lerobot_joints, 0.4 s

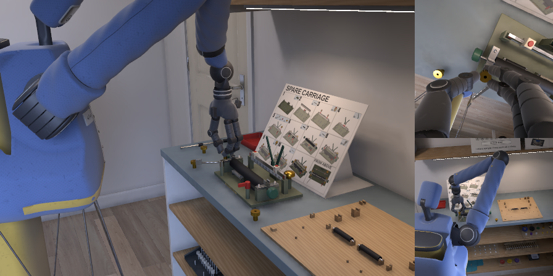R joints 129 19 -121 125 -55 21 -110, 582 -14 94, 0 1 -100, 54 -84 -1, 14, tips 0 -19 176, 15 17 177, -15 17 177. Torso joints 587. Base. Camera 323 -1454 597, 13 94 -30, 99 -15 -5
{"j1.pos": 129.4, "j2.pos": 19.1, "j3.pos": -121.5, "j4.pos": 125.4, "j5.pos": -55.1, "j6.pos": 20.8, "j7.pos": -110.0, "grip.pos": 9, "thumb_x.pos": 0.0, "thumb_y.pos": -19.0, "thumb_z.pos": 176.2, "index_x.pos": 15.2, "index_y.pos": 17.1, "index_z.pos": 177.3, "middle_x.pos": -15.2, "middle_y.pos": 17.5, "middle_z.pos": 177.1, "t1.pos": 587.1, "forward.pos": 0.0, "left.pos": 0.0, "turn_left.pos": 0.0}

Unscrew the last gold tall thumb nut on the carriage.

{"j1.pos": 131.4, "j2.pos": 18.2, "j3.pos": -124.1, "j4.pos": 125.8, "j5.pos": -52.2, "j6.pos": 21.1, "j7.pos": -154.7, "grip.pos": 8, "thumb_x.pos": 0.0, "thumb_y.pos": -19.1, "thumb_z.pos": 176.2, "index_x.pos": 15.2, "index_y.pos": 17.3, "index_z.pos": 177.3, "middle_x.pos": -15.2, "middle_y.pos": 17.4, "middle_z.pos": 177.1, "t1.pos": 587.7, "forward.pos": 0.0, "left.pos": 0.0, "turn_left.pos": 0.0}
